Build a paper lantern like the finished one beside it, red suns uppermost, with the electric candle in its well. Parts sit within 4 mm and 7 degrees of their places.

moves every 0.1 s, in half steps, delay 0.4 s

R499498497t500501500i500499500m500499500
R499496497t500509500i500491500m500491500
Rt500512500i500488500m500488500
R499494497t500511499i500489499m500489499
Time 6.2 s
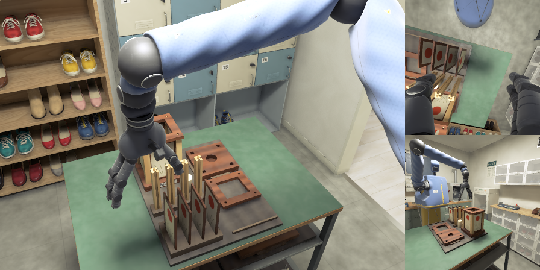C538 R468657400500600500417500444153t500408677i515590678m485590678e574546418

Rt500508499i500490499m500490499
Rt500507500i500489500m500489500
R500498496t500506500i500488500m500488500
Rt500506500i500488500m500488500
Rt500507500i500488500m500488500
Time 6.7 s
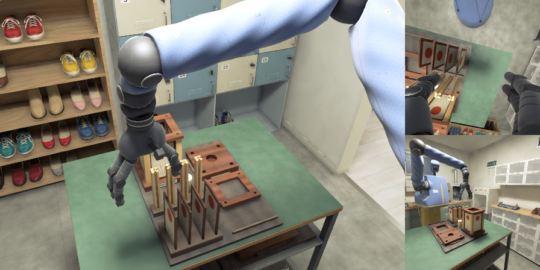C538 R468656400500600500417500444136t500420677i515578678m485578678e574546418

Rt500508500i500488500m500488500
R500496496t500508500i500488500m500488500
Rt500509500i500488500m500488500
R498496495t500509500i500488500m500488500
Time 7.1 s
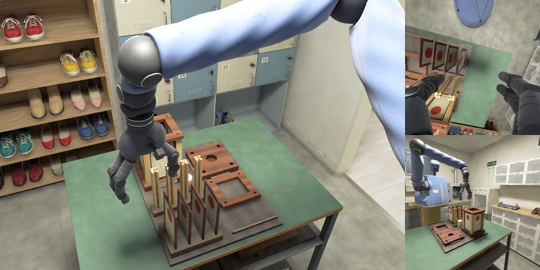C538 R468656400500600500417500444114t500428677i515564678m485564678e574546418

Rt500510500i500488500m500488500
Rt500510500i500488500m500488500
Rt500510500i500488500m500488500
Rt500512500i500488500m500488500
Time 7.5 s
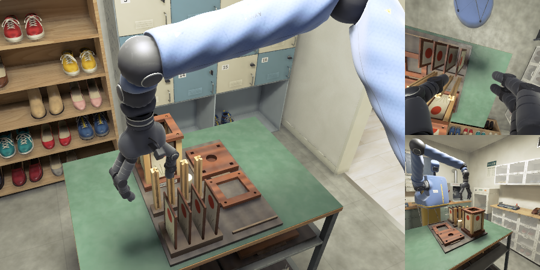C538 R468656400500600500417500444090t500438677i515550678m485550678e574546418

Rt500512500i500489500m500489500
Rt500512500i500495500m500495500
Rt500512500i500496500m500496500 B501497500
Rt500512500 B506488500
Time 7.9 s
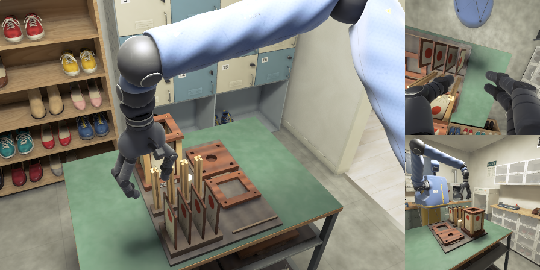C538 R467656400500600500417500444063t500450677i515536678m485536678e574545418

Rt500502499i500497499m500497499 B513475500
Rt500507498i500492498m500492498 B518463500
Rt500502500i500499500m500499500 B520457500
Rt500509498i500496499m500496499 B520457500
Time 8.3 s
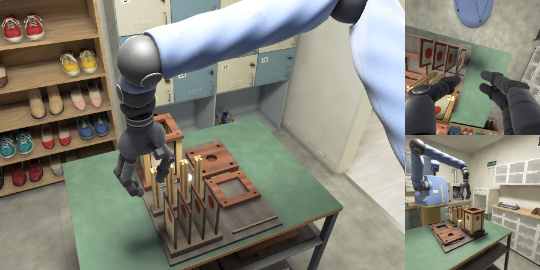C538 R468656400500600500417500444039t500465677i515526678m485526678e574546418

Rt500500501i500503501m500503501 B518463500
Rt500502500i500499500m500499500 B513474500
Rt500499501i500503501m500503501 B506487501
hold
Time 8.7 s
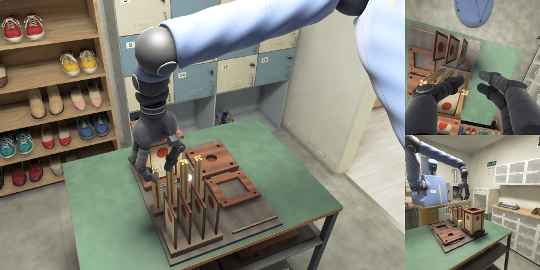C538 R475656414500600500417500444026t500473676i515521677m485521677e582546432

hold
hold
hold
hold
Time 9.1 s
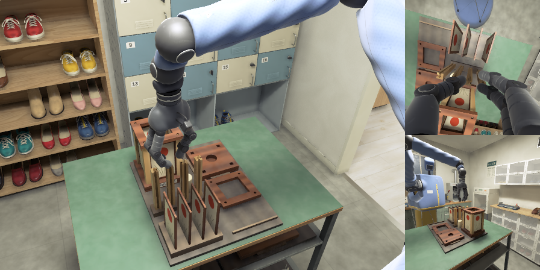C538 R481656425500600499417499444024t500475676i515522677m485522677e588545443

hold
hold
R487502499500488500500
R475508506500474500500
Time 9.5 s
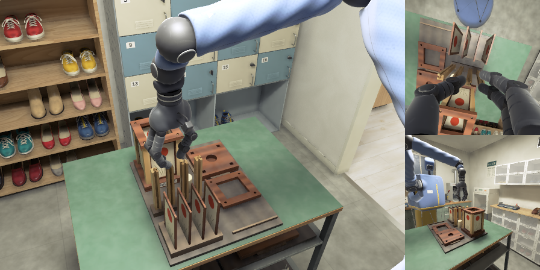C538 R482656425500600500417500444027t500475676i515524678m485524678e589545443

R467510509500456500500
R465510508502440501500e459496483
R465510508502432501500e457492478
R465512508502430501500e457494478
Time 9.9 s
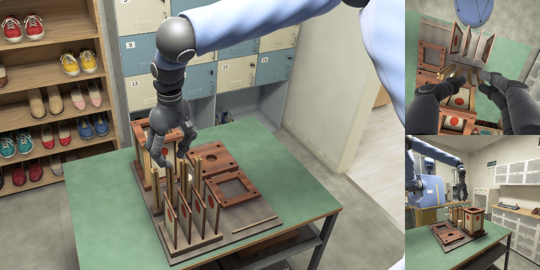C538 R481656425500600500419499441027t500475676i515524678m485524678e588545443

R465514508500432500500e458498480
R469516510500440500500e459502483
R477522507502458501500
R486524502502476501500
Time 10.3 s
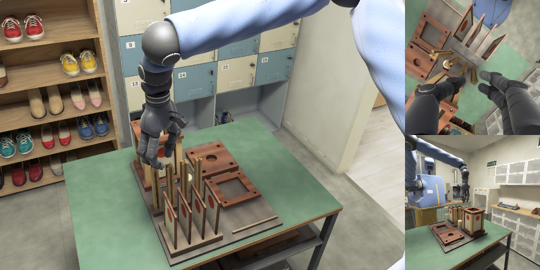C538 R474659427500600500449500414027t500475676i515524678m485524678e581544439

R494516499
hold
hold
hold
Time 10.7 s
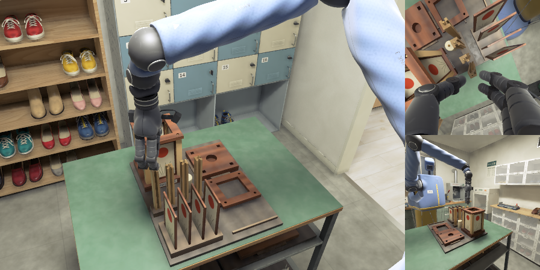C538 R467663430501600500490500400027t500475676i515524678m485524678e574543435

hold
hold
R502498501
R504498502
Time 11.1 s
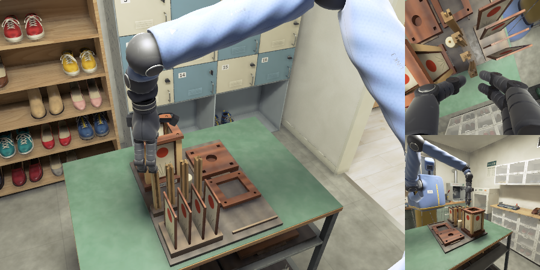C538 R466665430500600500494500400027t500475676i515524678m485524678e572544435

hold
hold
R502498496
R502502496
R502516496
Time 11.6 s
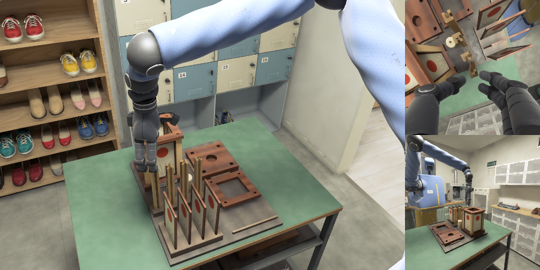C538 R466665430500600500494500400027t500475676i515524678m485524678e573544435

R501532498t500503500i500496500m500496500
R501542498t500504500i500495500m500495500
R501542498499498502500t500504500
R501532498t500504500i500495500m500495500
R501520498t500504500i500495500m500495500
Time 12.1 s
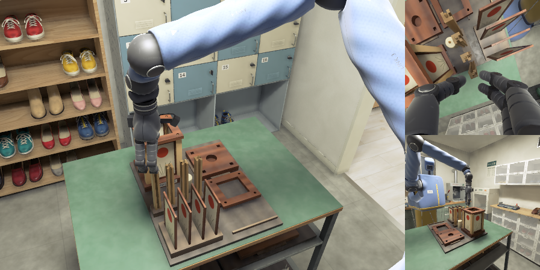C538 R466667430500600500494500400027t500475676i515524678m485524678e572545436

R502508496t500504500i500495500m500495500e489506499
R502502496t500499500i500501500m500495500e490502498
Ri500501500m500495500e491504500
Rm500495500
